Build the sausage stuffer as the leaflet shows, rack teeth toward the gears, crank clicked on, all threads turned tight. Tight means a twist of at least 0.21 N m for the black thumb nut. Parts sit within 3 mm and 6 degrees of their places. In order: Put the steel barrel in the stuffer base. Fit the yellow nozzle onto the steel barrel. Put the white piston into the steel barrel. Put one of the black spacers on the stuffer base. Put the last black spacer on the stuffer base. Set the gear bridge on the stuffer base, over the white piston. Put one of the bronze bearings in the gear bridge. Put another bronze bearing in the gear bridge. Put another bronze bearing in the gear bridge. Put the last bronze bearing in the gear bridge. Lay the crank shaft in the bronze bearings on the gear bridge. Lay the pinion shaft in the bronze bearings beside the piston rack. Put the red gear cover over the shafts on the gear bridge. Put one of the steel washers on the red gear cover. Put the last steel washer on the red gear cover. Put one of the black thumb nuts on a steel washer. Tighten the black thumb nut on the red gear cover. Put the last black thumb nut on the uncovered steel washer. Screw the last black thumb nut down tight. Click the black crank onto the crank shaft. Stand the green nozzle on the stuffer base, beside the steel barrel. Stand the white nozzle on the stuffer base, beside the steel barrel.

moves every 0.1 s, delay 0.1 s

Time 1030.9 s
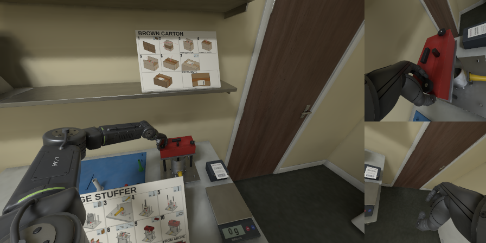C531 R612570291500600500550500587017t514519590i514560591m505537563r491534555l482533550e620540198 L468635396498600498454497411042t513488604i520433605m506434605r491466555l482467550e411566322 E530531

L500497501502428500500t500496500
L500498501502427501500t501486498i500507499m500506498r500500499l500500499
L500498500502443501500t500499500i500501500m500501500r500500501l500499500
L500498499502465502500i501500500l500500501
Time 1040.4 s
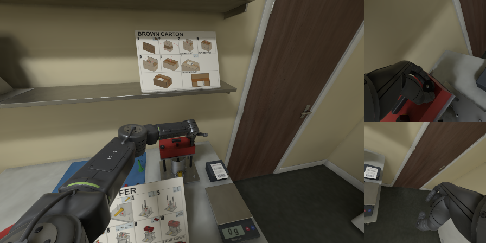C532 R611571291500600500550500587017t514519590i514560591m505537563r491534555l482533550e619540198 L514635406500600500493500400026t513481604i520443605m505443605r492467555l482467550e454572336 E530531

L499499499500516500500t500493499m500502499
L499499498500521500500t501481495i499508497m500507496r500500498l500500498
L499499498500523499500t502473491i498512495m500511494l501500498e491499500
L499499498500524499500t501480494i498511496m500509496r500500497
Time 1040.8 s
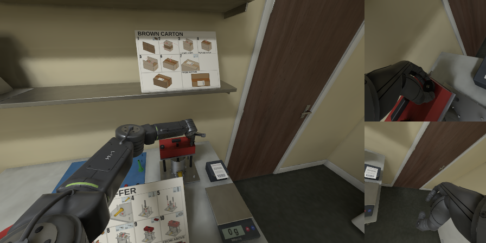C532 R611571291500600500550500587017t514519590i514560591m505537563r491534555l482533550e619540197 L514635406499600500479500402023t513480604i520445605m505445605r492467555l482467550e452572335 E530531

L500499498500525500500t501479493i498513496m500510496l501499498
L500499498500525500500t499476492i498515495m500511496r500500498
L500499498500525500500t498474491i498517495m500512496r500500498l500500498
L501498497500525499500t497472489i498518494m500512495r500500498l500500498
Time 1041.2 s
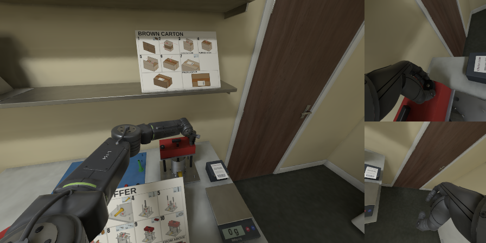C532 R611571291500600500550500587017t514519590i514560591m505537563r491534555l482533550e620540197 L514635406499600500454499411020t517478604i519444605m505447604r492467552l483467547e450572335 E530531

L501498497500525499500t495473489m500511495r500500498
L502499497500521499500t493473489r500500498l500500498
L502499496501516500500
L502498496501512500500t489473489m500509495r500499498l500499498
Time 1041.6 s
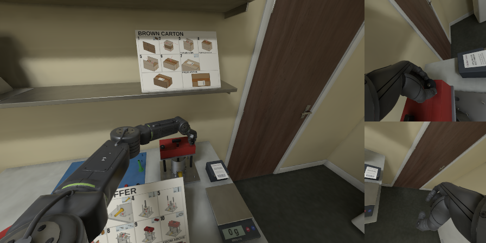C532 R611571291500600500550500587017t514519590i514560591m505537563r491534555l482533550e620540197 L514635406500600500433500426019t522478604i519443605m505449604r492467550l482467545e449574334 E530531

L501498497500497500500
Lt487473489m500508496
hold
Lt487473489r499499499l500499500
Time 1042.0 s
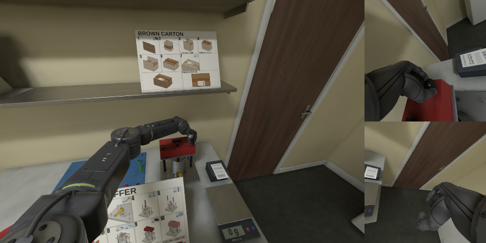C532 R611571291500600500550500587017t514519590i514560591m505537563r491534555l482533550e620540197 L514635406500600500431500428019t521478604i519443605m505449604r492466548l482466543e449575334 E530531

hold
L500499498t486473488
hold
hold
hold
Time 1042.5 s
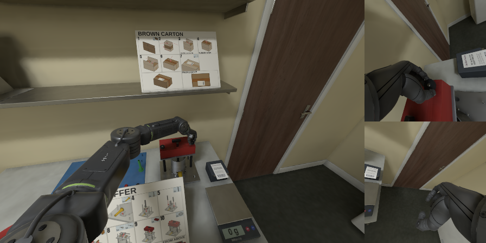C532 R611571291500600500550500587017t514519590i514560591m505537563r491534555l482533550e619540198 L513635407500600500432500426020t517478604i519443605m505449604r491465547l482465543e449575335 E530531

L500499498500500500500
hold
hold
hold
Lt494478492i499514496m500506497r500499500
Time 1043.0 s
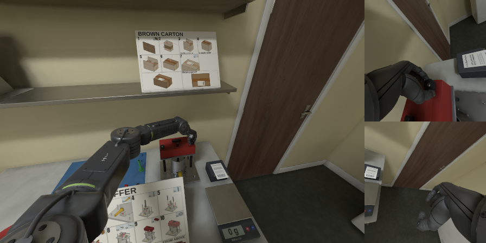C532 R611571291500600500550500587017t514519590i514560591m505537563r491534555l482533550e619540198 L513635407500600500433500426020t515479604i519443605m505449604r491465547l482465543e449575335 E530531

Lt496493498i500505499m500502499
Lt500501500i500499500m500499500r500501500
Li500499500r500501500
Lt499501500i500498500m500498500
Lt498502500i500498500m500497500
L500499498t498505500i500494500m500491501r500500501l500501501
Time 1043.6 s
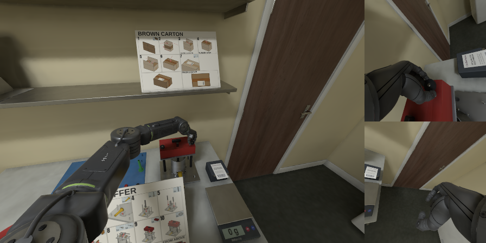C532 R611571291500600500550500587017t514519590i514560591m505537563r491534555l482533550e619540197 L513635406500600500433500426024t517481604i519441606m504448604r492465547l482465543e449575335 E530531

Lt497506500i501494500m501487501l500500502
Lt497503500i501497499r500501505l500501503
Lt498500500i501500500m501496500r500501503
Ll501502504
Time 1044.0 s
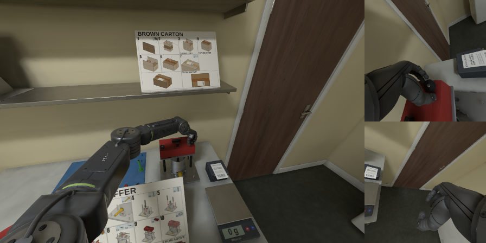C532 R611571291500600500550500587017t514519590i514560591m505537563r491534555l482533550e619540198 L514635406500600500432500426038t514486604i519436605m505436605r492466549l482465545e449575335 E530531

Lm500501500r500499503
hold
Lr500500503l500500502
Lr500500502
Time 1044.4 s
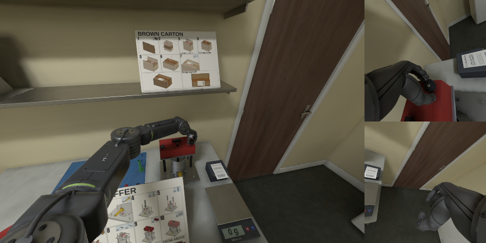C532 R611571291500600500550500587017t514519590i514560591m505537563r491534555l482533550e619540198 L514635406500600500432500426037t513485604i520436606m505436605r492466553l482467549e449575335 E530531

hold
Lr500500501
hold
hold
L499499498
L499499498500501500500
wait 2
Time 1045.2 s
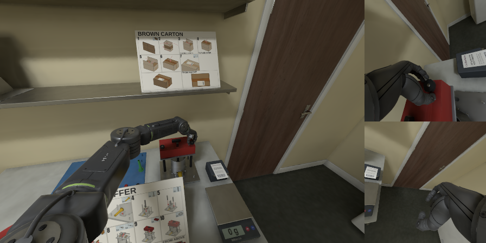C532 R611571291500600500550500587017t514519590i514560591m505537563r491534555l482533550e619540198 L513635406500600500432500427036t513485604i520436606m505436605r492466555l482467550e449575335 E530531

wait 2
Rt500500501i500501502
Rt501496507i500507509m500501509
Rt501486513i502518513m499511528
Rt501476512i505525510m499537540
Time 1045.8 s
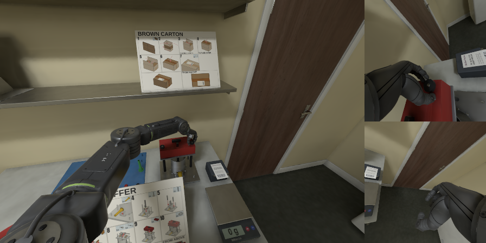C532 R611571291500600500550500587022t514517595i514565598m505537568r491534555l482533550e619540198 L513635406500600500432500427036t513485604i520436606m505436605r492466555l482467550e449575335 E530531

Rt500477506i505517504m500548531
Rt499485500i504507500m501541513
Rt498494499i502503500
Rt498497499i501502500m501508500
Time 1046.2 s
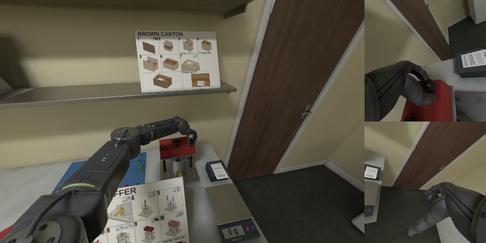C532 R611571291500600500550500587081t514492604i519586605m505585606r491534555l482533550e619540198 L513635406500600500432500427036t513485604i520436606m505436605r492466555l482467550e449575335 E530531

Ri501502499
hold
Rt500505501i500495501m500494500 L499493498
Rt500511501i500489501m500488500 L499483498
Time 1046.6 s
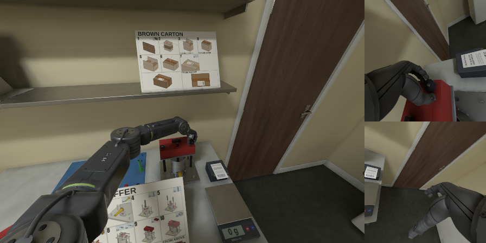C532 R611571291500600500550500587081t513490603i520588604m505589606r491534555l482533550e619540198 L513635406500600500432500427036t513485604i520436606m505436605r492466555l482467550e449575335 E530531

Rt500512501i500485501 L497469492500499500500
Rt500512500i500489500m500489500 L494456483500498500500
Rt500511500i500489500m500489500 L489449472500496500500
Rt500512500i500490500m500488500 L485445462500495500500
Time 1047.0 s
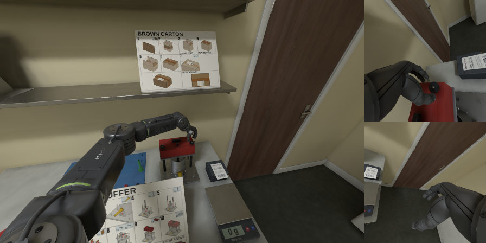C532 R611571291500600500550500587057t513504605i520572606m505575606r491534555l482533550e619540197 L512625404500600500433500426036t513485604i520436606m505436605r492466555l482467550e444571335 E530531

Rt500505500i500496500m500495500 L482445455500494500500e457472492
Rt500504500i500496500m500495500 L481445452499494500500e458474488
Rt500499500i500499500m500499500 L481445451499494500500e461476486
Rt500504499i500496499m500497499r500500499l500500499 L481445451499494500500e466479486
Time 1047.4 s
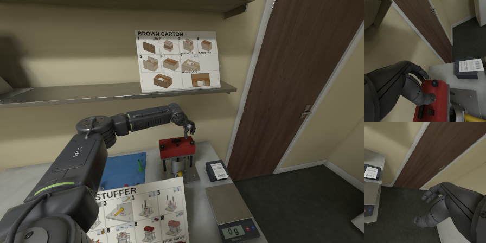C531 R611571291500600500550500587040t513512605i520565606m505566606r491534555l482533550e619540198 L507607390500600501438501422036t513485604i520436606m505436605r492466555l482467550e430562332 E530531

Rt500501500i500499500r501500500l501500500 L481445451499494501500e471479486
Rt500502500i500499500 L481445451499494501500
Rt500506500i500497500m500496500r500500499l500500499 L481446450499494501500
Rt500501500i500501500m500500501r499500500l499500500 L481445450499494500500e479481486
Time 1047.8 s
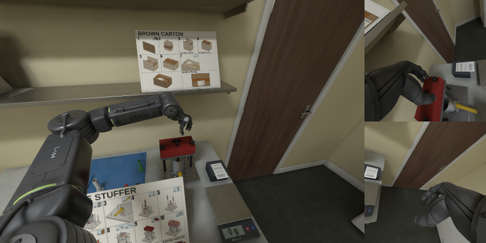C531 R611571291500600500550500587036t513514604i520563605m505564605r492534555l483533550e619540198 L501590375500600501443501418036t513485604i520436606m505436605r492466555l482467550e419555328 E530531

Ri500501500 L482449454499494500500e483475486
Ri500502500r500500501l500500501 L484455460498495501500e488474488
L488467470498496501500e491478490
L493481482
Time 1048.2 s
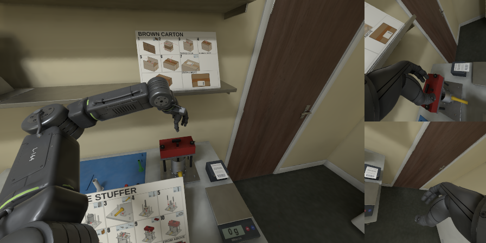C531 R612571291500600500550500587036t513515604i520563605m505564606r491534555l482533550e620540198 L496574361500600501449501414036t513485604i520436606m505436605r492466555l482467550e412549323 E530531

hold
L498497497
L499499498
hold
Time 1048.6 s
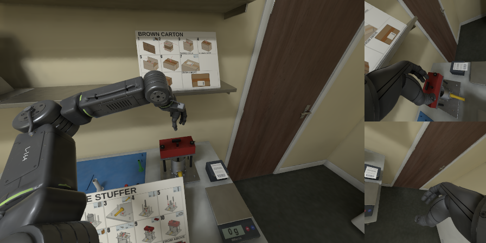C531 R612571291500600500550500587036t513515604i520563605m505564606r492534556l482533550e619540198 L495571358500600500450500413036t513485604i520436606m505436605r492466555l482467550e411545321 E530531

B500500501
B501498508
B502495521
B503492537
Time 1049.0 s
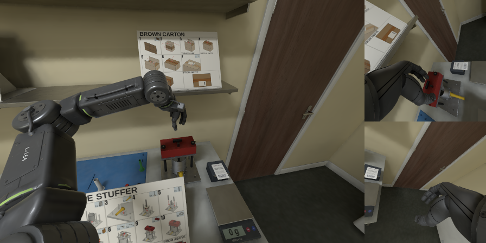C531 R612571291500600500550500587036t513515604i520563605m505564606r492534556l482533550e619540197 L495571358500600500450500413036t513485604i520436606m505436605r492466555l482467550e412545322 E530531

B503489551
B504487561
B505485568
B506484571
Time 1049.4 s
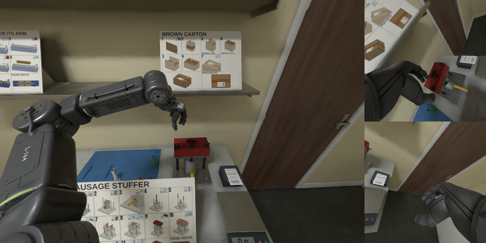C531 R612571291500600500550500587036t513515604i520563605m505564606r492534556l482533550e618540195 L495571358500600499450499413036t513485604i520436606m505436605r492466555l482467550e413545324 E530531

B506484571
B506486566
B505488558
B504490547
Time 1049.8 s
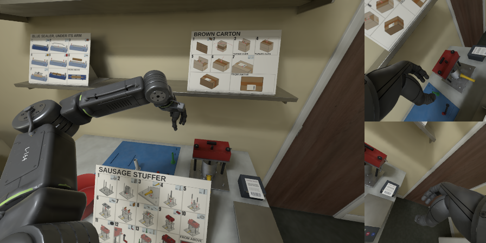C531 R611571291500600500550500587036t513515604i520563605m505564606r492534556l482533550e618540196 L495571358500600500450499413036t513485604i520436606m505436605r492466555l482467550e412545323 E530531

B502493533
B501496518
B500498510
B500496516
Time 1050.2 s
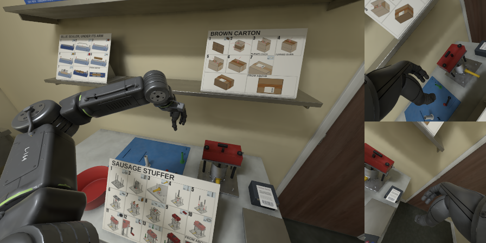C531 R611571291500600500550500587036t513515604i520563605m505564606r492534556l482533550e619540198 L495571358500600499450499413036t513485604i520436606m505436605r492466555l482467550e411545321 E530531

B500493530
B501490545
B502487558
B502485566
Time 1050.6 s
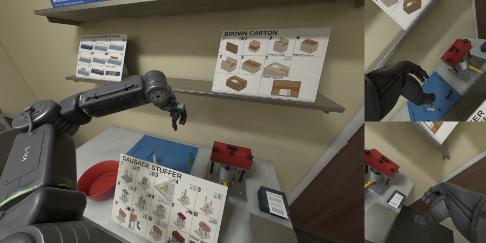C531 R612571291500600500550500587036t513515604i520563605m505564606r492534556l482533550e619540196 L495571358500600499450499413036t513485604i520436606m505436605r492466555l482467550e413545323 E530531

B501484571
B501484571
B502485568
B502487561
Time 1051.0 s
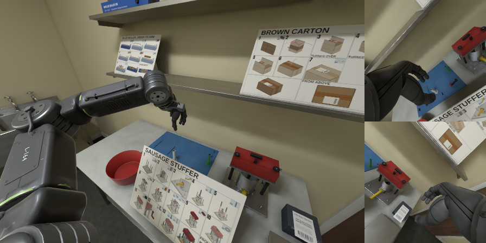C531 R611571291500600500550500587036t513515604i520563605m505564606r492534556l482533550e618540195 L495571358500600499450499413036t513485604i520436606m505436605r492466555l482467550e413545324 E530531

B501489550
B500492536
B500495521
B500498510
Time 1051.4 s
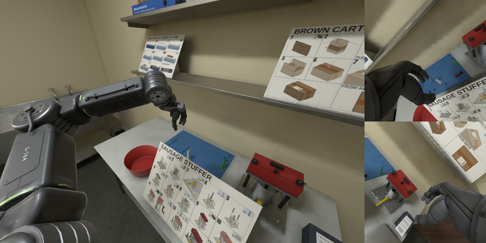C532 R611571291500600500550500587036t513515604i520563605m505564606r492534556l482533550e619540197 L495571358500600499450499413036t513485604i520436606m505436605r492466555l482467550e411545322 E530531

B500497513
B499494527
B497490543
B497488556
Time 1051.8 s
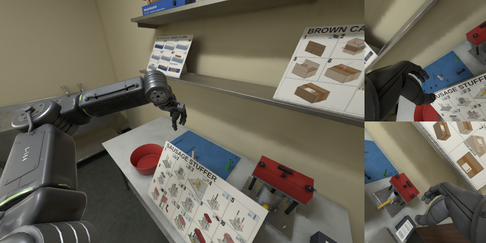C532 R612571291500600500550500587036t513515604i520563605m505564606r492534556l482533550e619540196 L495571358500600499450499413036t513485604i520436606m505436605r492466555l482467550e413545323 E530531

B497486565
B497485570
B496484571
B497484569
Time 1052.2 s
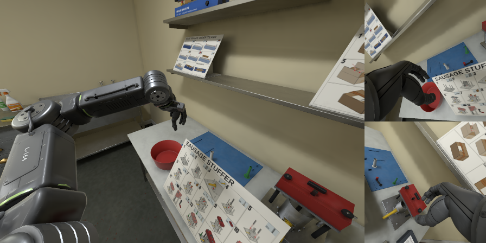C531 R612571291500600500550500587036t513515604i520563605m505564606r492534556l482533550e618540195 L495571358500600500450499413036t513485604i520436606m505436605r492466555l482467550e413545324 E530531

B497486562
B497489552
B498492539
B499495524
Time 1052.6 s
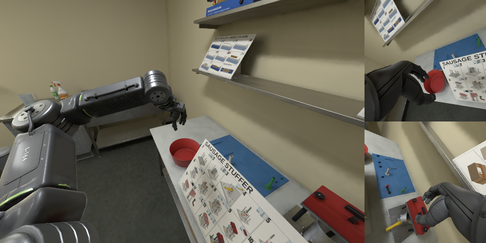C531 R611571291500600500550500587036t513515604i520563605m505564606r492534556l482533550e619540197 L495571358500600500450499413036t513485604i520436606m505436605r492466555l482467550e412545323 E530531

hold
hold
hold
hold
